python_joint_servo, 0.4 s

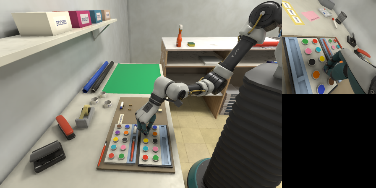R joints 16 14 89 14 -67 0, 529 -315 892, 2 0 -100, 100 0 2, 0, tips 15 42 123, 23 49 125, 6 48 124, -10 43 56, -22 42 51. Torso joints 441. Base. Camera 820 43 1374, -50 -69 -52, -80 60 -1
arm.servo_j([0.278, 0.241, 1.558, 0.246, -1.176, -0.005])
arm.gripper.move(0.000)
arm.move_thumb(0.015, 0.042, 0.123)
arm.move_index(0.023, 0.049, 0.125)
arm.move_middle(0.006, 0.048, 0.124)
arm.move_ring(-0.010, 0.043, 0.056)
arm.move_little(-0.022, 0.042, 0.051)
torso.move(0.441)
base.move(0.000, 0.000, 0.000)

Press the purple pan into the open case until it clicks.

arm.servo_j([0.279, 0.244, 1.570, 0.247, -1.206, 0.000])
arm.move_thumb(0.017, 0.055, 0.119)
arm.move_index(0.022, 0.044, 0.123)
arm.move_middle(0.006, 0.043, 0.122)
arm.move_ring(-0.011, 0.043, 0.056)
torso.move(0.440)
